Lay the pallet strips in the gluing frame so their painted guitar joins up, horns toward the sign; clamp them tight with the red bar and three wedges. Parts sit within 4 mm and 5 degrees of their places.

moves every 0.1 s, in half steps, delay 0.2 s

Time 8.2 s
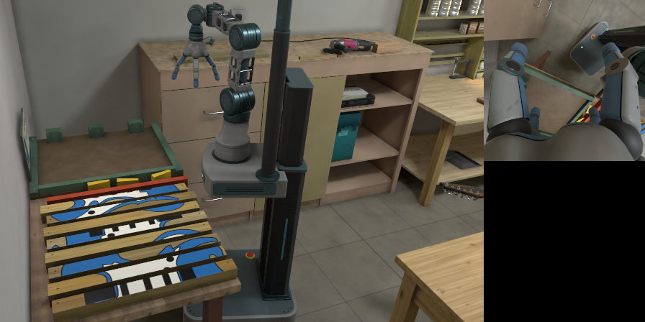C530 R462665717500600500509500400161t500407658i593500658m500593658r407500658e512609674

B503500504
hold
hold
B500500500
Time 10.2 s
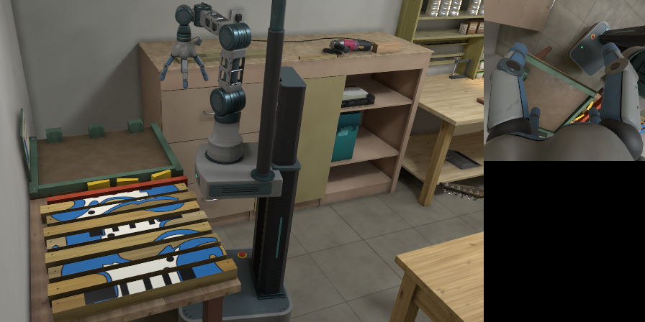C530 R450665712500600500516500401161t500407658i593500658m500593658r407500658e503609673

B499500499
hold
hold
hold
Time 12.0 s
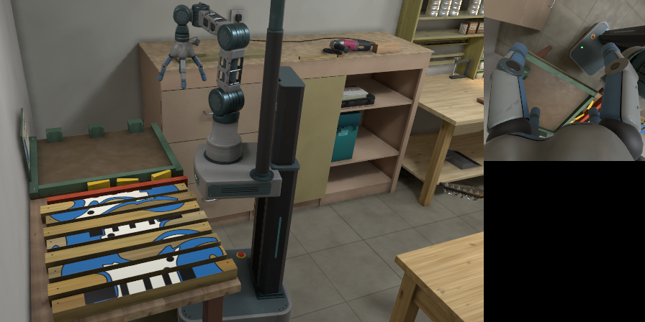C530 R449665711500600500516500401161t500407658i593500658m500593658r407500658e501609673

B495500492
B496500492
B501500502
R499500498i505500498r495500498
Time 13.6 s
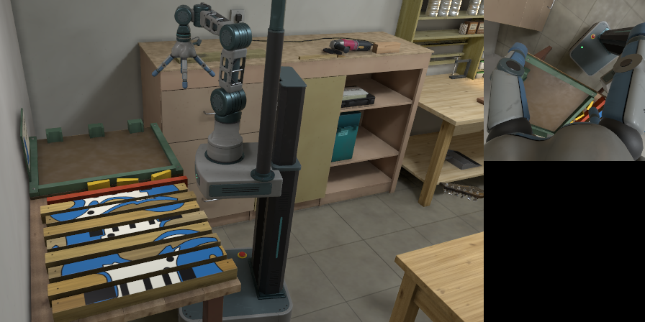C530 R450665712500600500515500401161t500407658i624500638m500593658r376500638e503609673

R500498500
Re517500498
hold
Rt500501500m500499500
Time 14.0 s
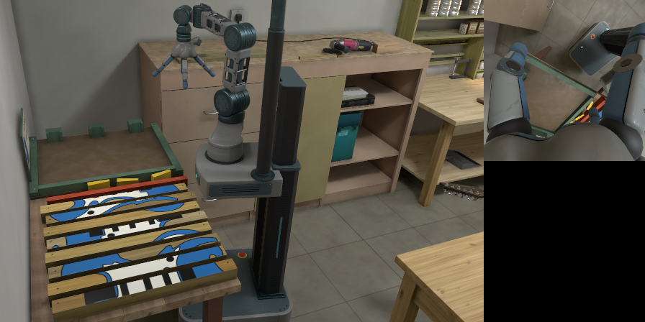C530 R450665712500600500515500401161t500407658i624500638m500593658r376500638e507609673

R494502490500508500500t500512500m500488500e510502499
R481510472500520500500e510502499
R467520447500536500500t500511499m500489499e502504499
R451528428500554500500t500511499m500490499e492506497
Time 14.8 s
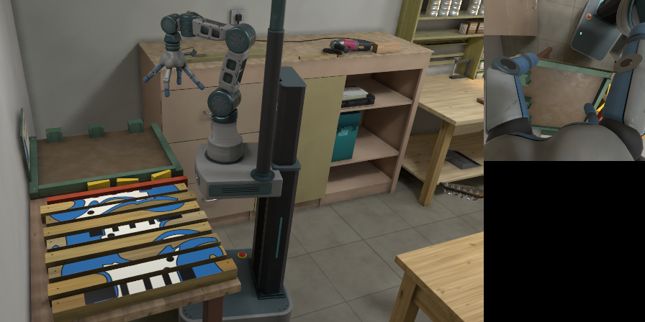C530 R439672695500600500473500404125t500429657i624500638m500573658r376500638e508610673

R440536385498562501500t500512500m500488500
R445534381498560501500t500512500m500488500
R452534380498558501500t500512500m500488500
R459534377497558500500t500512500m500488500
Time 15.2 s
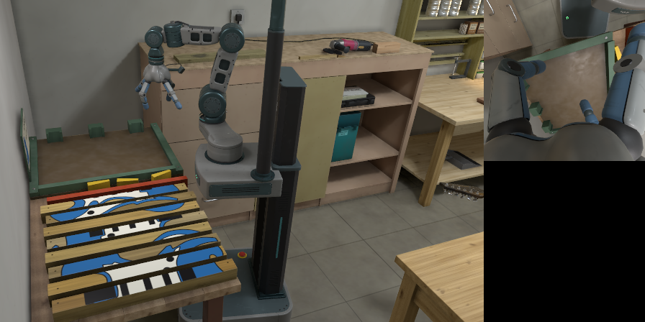C530 R427680672500600501433501426095t500445657i624500638m500559658r376500638e500610676

R471534372497558500500t500512500m500488500
R482534370498556501500t500511500m500488500
R492534369498556501500t500505500m500488500
R501534370496558501500t500504500m500494500
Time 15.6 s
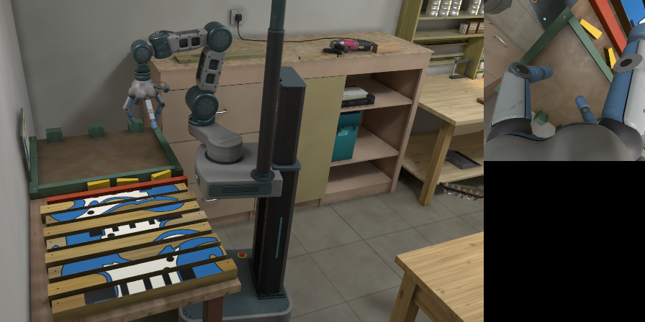C530 R419687646501600501408501461065t500461657i624500638m500545658r376500638e486610674

R509534370496560501500t500502500m500495500
R516536372497562500500t500507498i499500501m500491497r501500501
R523538377497564500500t500501499i500500499m500498499r500500499
R528538383497564500500t500499500i500500499m500500501r500500499
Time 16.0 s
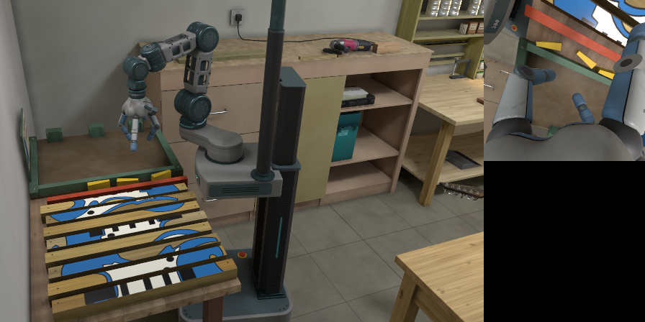C530 R419694620500600501400500503050t500466657i624500638m500535658r376500638e472609667

R527538387497564500500t500497501i501500499m500502501r499500499
R519538388497566500500m500501501
R508538384497566500500
R499538382497566500500
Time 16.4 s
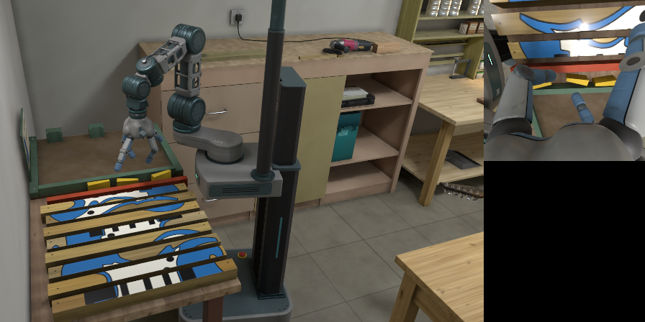C530 R424702596500600501412499548048t500467657i624500637m500534657r376500638e461608653

R489540380497564500500
R482542378497564500500
R479550384497550500500e459530385
R479560394498532501500
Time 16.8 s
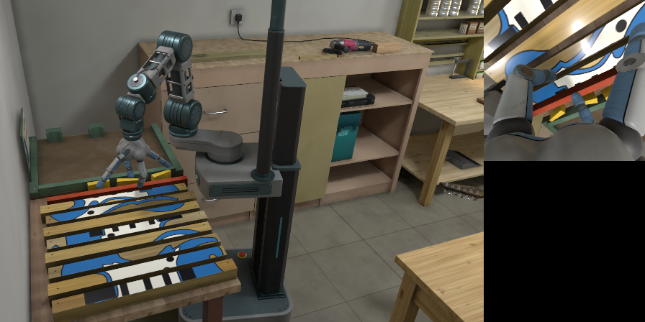C530 R423710571500600501444499583049t500466657i625500638m500534658r375500638e452609631

R483556417498514501500
R487544440497504500500
R492526467497500500500
R495512488
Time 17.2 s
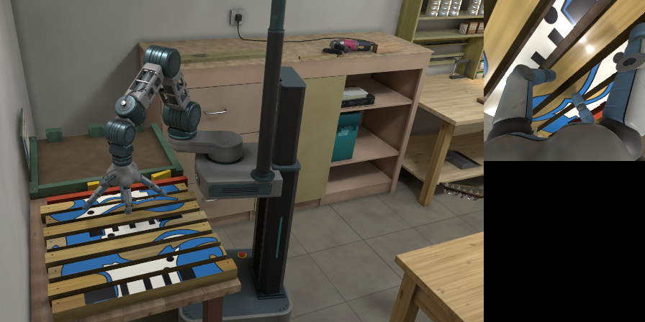C530 R420721551500600501462499593049t500466657i625500638m500534658r375500638e444616608

hold
hold
hold
hold
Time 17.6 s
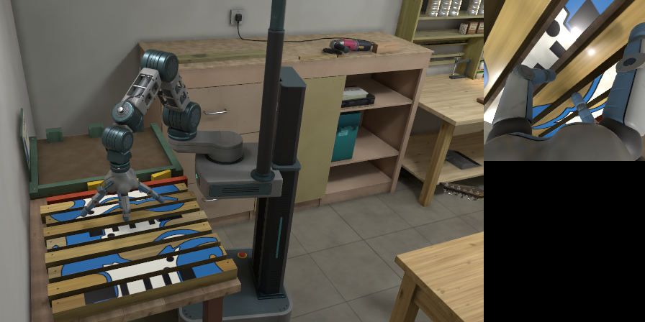C530 R419724548500600500462500593049t500466657i625500638m500534658r375500638e443618603

hold
R503512503
R505526506
R504530505
R501526502
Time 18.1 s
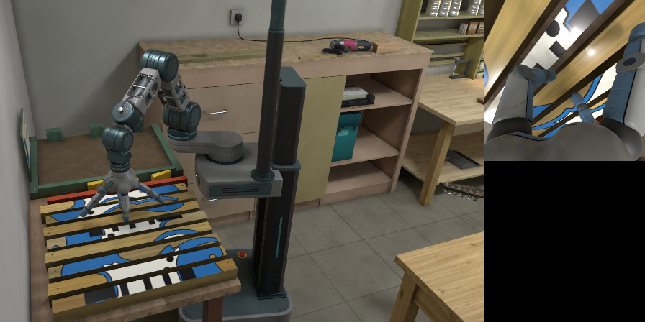C530 R419725548500600500462500593049t500466657i625500638m500534658r375500638e443618603

R501524502
R500522503t500504500m500496500
R498518501t500500501m500503501
Rt500507498i497500503m500490497r503500503
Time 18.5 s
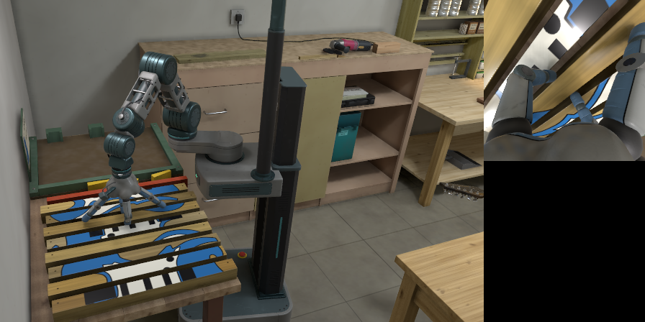C530 R420730549500600500462500593043t500468657i625500638m500529656r375500638e442620601

Rt500516493i493500506m500476489r507500506
R498510501t500524488m500465480
R498492501i493500505r507500505
R496468501i493500505r507500505
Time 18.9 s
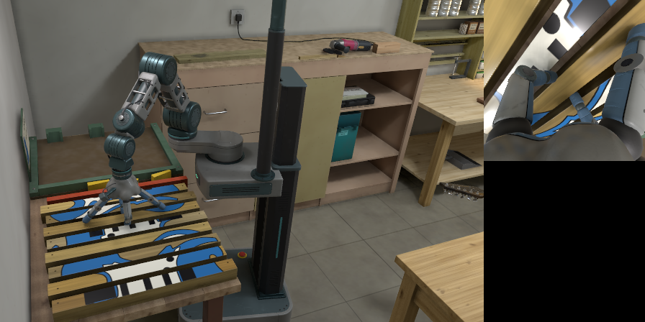C530 R420731549500600500462500593039t500470656i622500640m500527655r378500640e442620600

R490434498t500522489i493500505r507500505
R490410498i493500505r507500505
R487418509
R481444527i493500505m500465479r507500505
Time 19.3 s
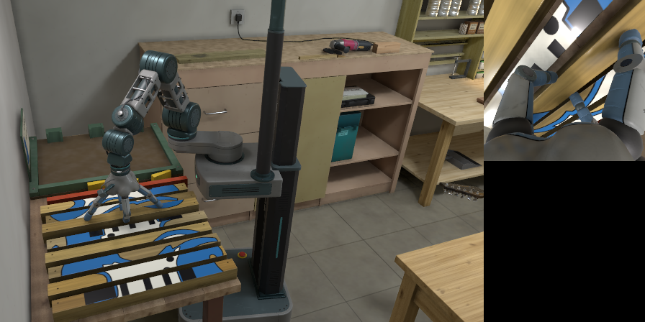C530 R419725549500600500462500593038t500470656i615500645m500528656r385500645e443618603

R470474560500500500500
R462492588
R455498607
R452500613i493500505r507500505
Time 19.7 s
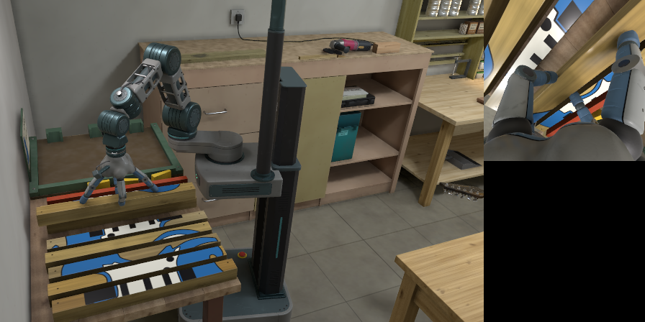C530 R415713554500600500462500592038t500470656i614500646m500527656r386500646e444614612

R450500617
R450500617
R450500617t500523489i493500505m500464478r507500505
R450508617t500508498i495500503m500490496r505500503e496502562
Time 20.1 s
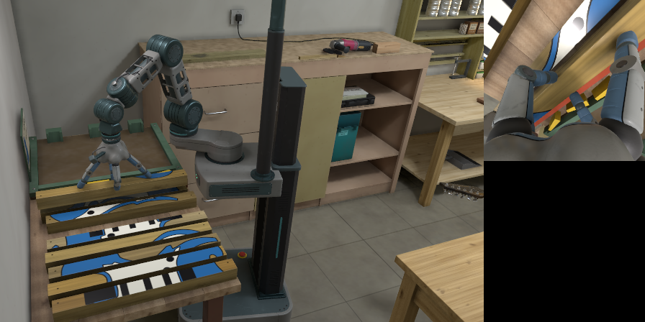C530 R405713578500600500462500592038t500471656i612500648m500527656r388500648e444612627

R452508613i498500501m500493498r503500501
R469504574t500488509i518500486m500518515r482500486
Rt500490508m500516513
R499500498t500493506m500513510
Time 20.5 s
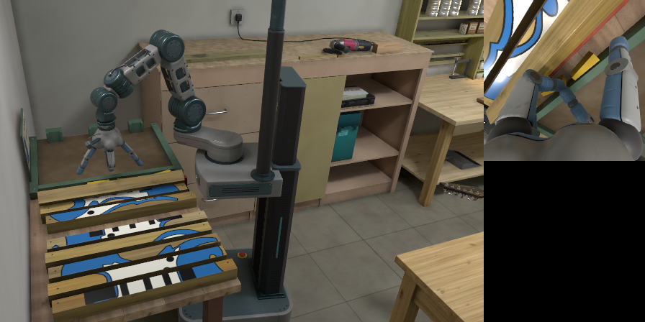C530 R395714602500600500462500593000t500488649i605500653m500502645r396500653e444612640

Rt500501502m500502504
Rt500504500m500498501
R500500500t500505500m500496500
Rt500505500m500495500
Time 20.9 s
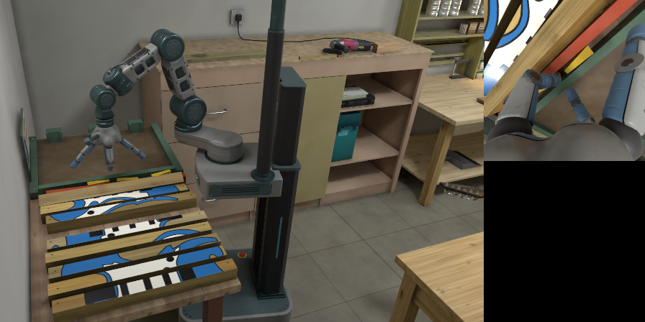C530 R394714606500600500462500593017t500480658i623500639m500516657r377500639e444612642

Rt500505500m500495500
Rt500505500m500495500
Rt500505500m500495500
R503502495t500491500m500512500
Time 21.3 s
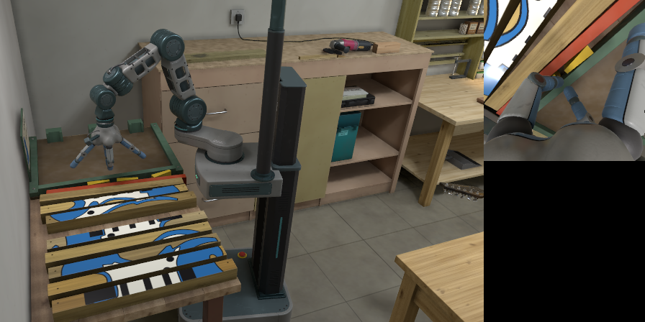C530 R394714606500600500462500593006t500486658i623500639m500511658r376500638e444612642

R510504481t500481500m500522500
R520510462
R531516441
R542520426
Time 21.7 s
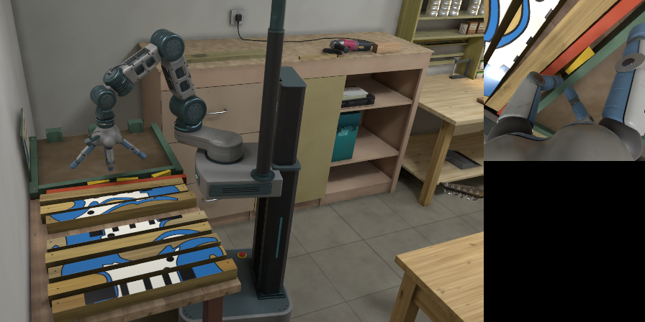C530 R394715604500600500462500593020t500479658i623500639m500518658r376500638e444612641

R546522418500502500500
R543522421
R538526430
R529528445
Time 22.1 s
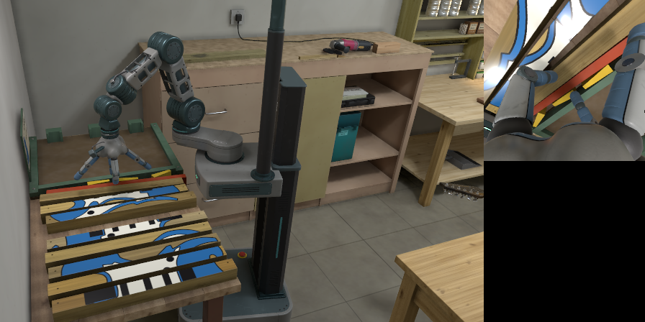C530 R402719590500600500463500593041t500470658i623500639m500529658r376500638e443612632

R518532466
R508530482
R502524493
R500516497t500496500m500504500
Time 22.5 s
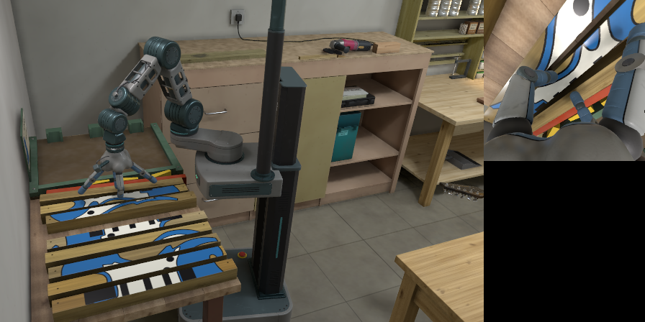C530 R408725578500600500463500593041t500470658i624500639m500530658r376500638e442614623

R502510496
R505508493m500505500
R505512490t500495501m500505501
R507518486t500493502m500505501
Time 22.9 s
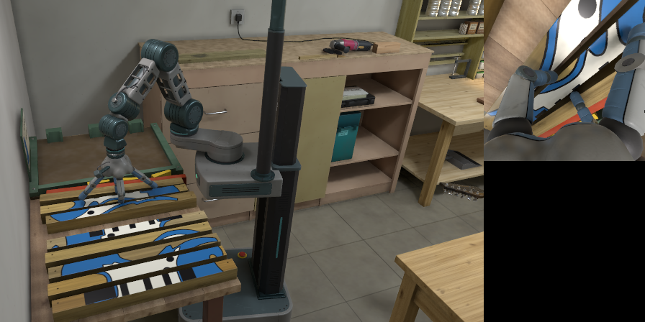C530 R408728577500600500463500593041t500470657i624500639m500530657r376500638e440615620

R507522483t500490503
R509524479t500487504
R510524472t500483506
R515522466t500479508
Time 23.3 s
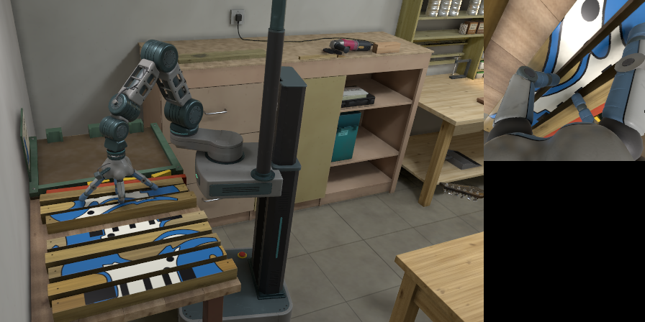C530 R409729575500600499464501593040t500476653i624500639m500536657r376500638e440615619

R515520463t500473510m500495499
R515512466t500468511m500492499
R512498474t500464511m500490498
R508486485t500464509m500489497
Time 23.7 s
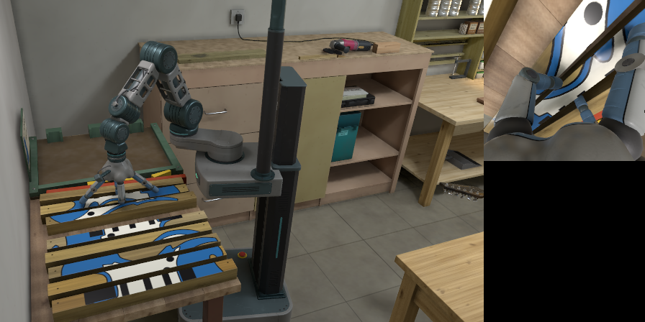C530 R410730572500600499464501593041t500482650i624500639m500542659r376500638e440616616

R505482493t500471505m500489497
R495480512t500486501m500491498
R480482538500502500500t500497500
R467488560500506500500t500512499
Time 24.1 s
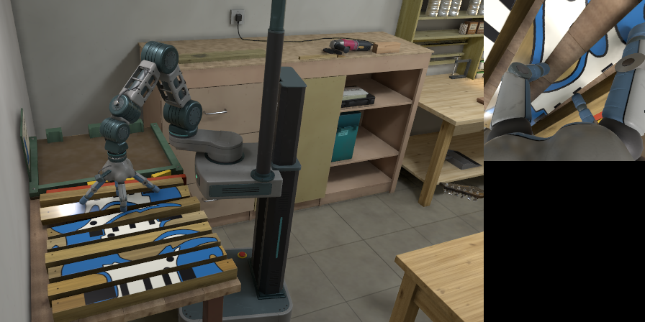C530 R412727569500600500463500593066t500448661i624500639m500533657r376500638e441615616

R460492577500506500500t500520497m500502501
R462492575500506500500t500518496m500504501
R472494559t500511497m500505501
R483496536502504499500
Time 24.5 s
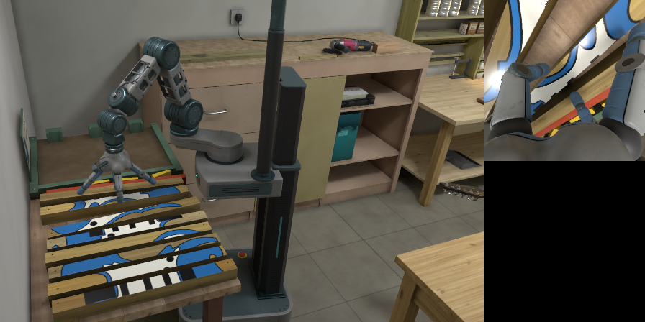C530 R406724580500600499465501594055t500455660i624500639m500529656r376500638e441613624

R492498515
R497500503501500502500
hold
hold
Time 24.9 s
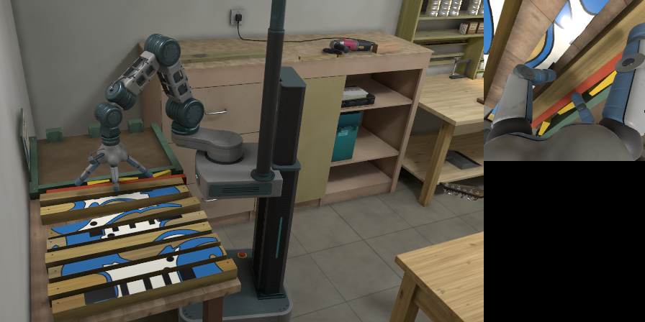C530 R402723589501600500468501595049t500466657i624500639m500533657r376500638e441613630

hold
hold
hold
R500510497510500502500
R499518498518500506500
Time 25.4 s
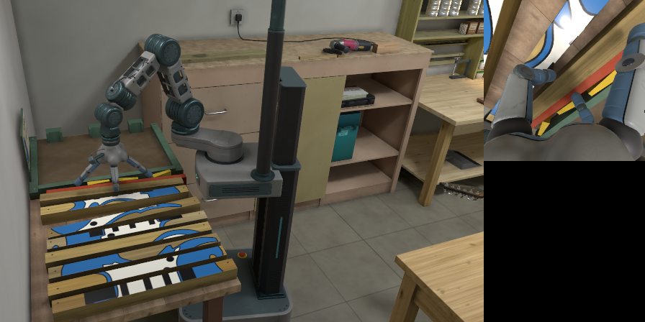C530 R402723589500600500468500595049t500466657i624500639m500534657r376500638e441613629

R499518496518500506500
R499514498512500505500
R500514500e494510487
R500516500504500502500
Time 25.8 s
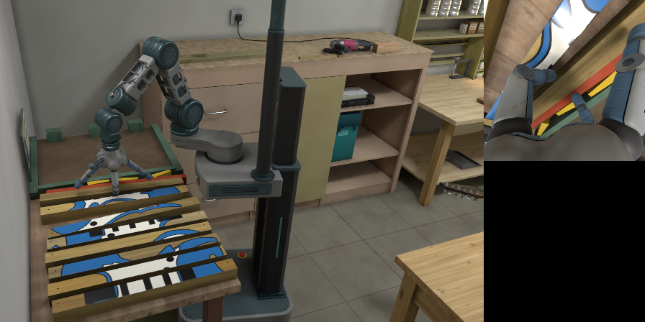C530 R402726589497600509468490594049t500466657i624500639m500534657r376500638e440614624

R501512502
R502508496500500500500
R503506492t500497501
R504506489
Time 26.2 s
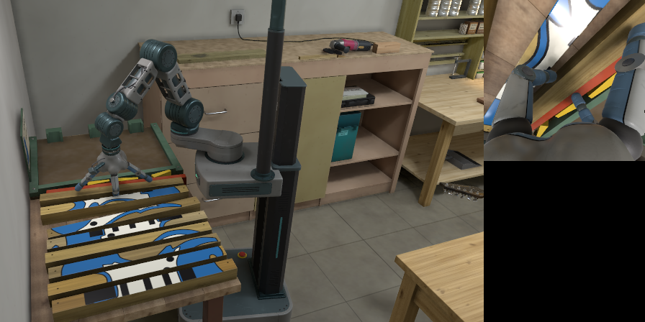C530 R401728589496599513468487594047t500468656i624500639m500534657r376500638e439616621

R507506483t500495502
R507506481t500493502m500498500
R509508479t500492503m500496500
R507508478t500491503
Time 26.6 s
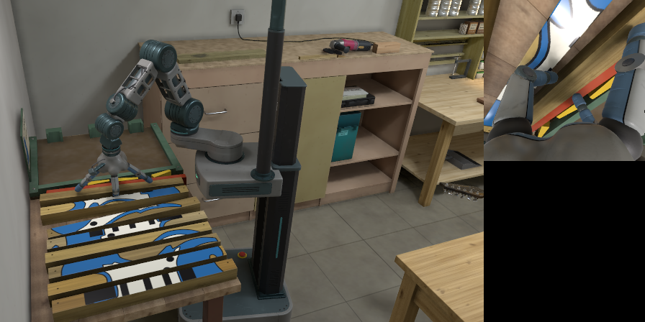C530 R402728588496599513469486594047t500471656i624500639m500537658r376500638e439616620

Rt500490503m500492499
R505508488t500489503m500491499
Rt500488503m500491498
Rt500487503m500491498
